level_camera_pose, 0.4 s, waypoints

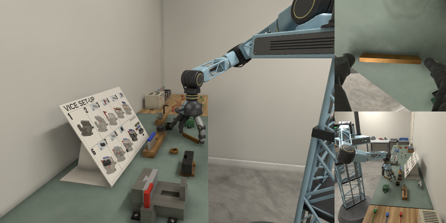R 119 369 923, 0 100 0, -56 0 83, 134, tips 0 -80 176, 30 125 157, 0 77 178, -30 123 159. Base. Camera 401, 0 26 96, 100 0 0
R530592481500600500444500583134t500500500i500500500m500500500r500500500 B500500500

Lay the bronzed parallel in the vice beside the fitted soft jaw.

R530594481500600500443500582132t500502500i500499501m500499500r500502499
